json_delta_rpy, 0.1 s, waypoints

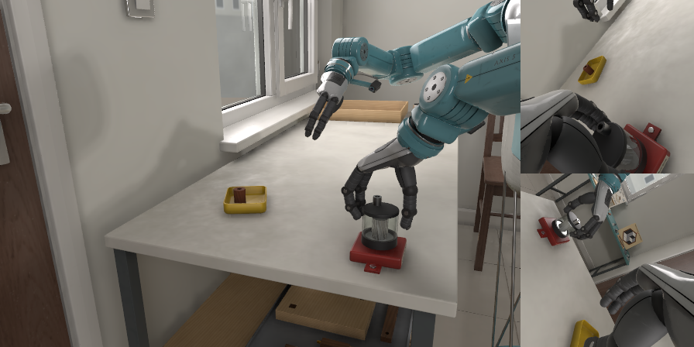R 541 -147 150, 42 9 -90, 26 94 21, 44, tips 15 17 124, 21 76 125, 4 77 125. L 470 126 72, -2 0 -100, -73 68 1, 63, tips 15 -8 125, 21 -86 126, 4 -85 126. Base. Camera 659 758 350, 1 -95 -30, -100 1 -4

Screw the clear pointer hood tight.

{"right": {"position": {"x": 0.2, "y": -0.3, "z": 0.4}, "thumb": {"thumb_x": 0.1, "thumb_y": -0.1, "thumb_z": 0.0}, "index": {"index_x": 0.0, "index_y": -0.1, "index_z": 0.0}, "middle": {"middle_x": 0.0, "middle_y": 0.2, "middle_z": 0.1}}, "left": {"position": {"x": 2.6, "y": 0.8, "z": 1.0}, "rotation": {"roll": -0.1, "pitch": -0.2, "yaw": 37.0}, "grip": 0.67, "thumb": {"thumb_x": -0.2, "thumb_y": 0.7, "thumb_z": 0.0}, "index": {"index_x": 0.2, "index_y": -0.7, "index_z": 0.0}, "middle": {"middle_x": 0.0, "middle_y": -0.2, "middle_z": 0.0}}, "base": {"forward": -0.4, "left": -0.2, "turn_left": 0.0}}
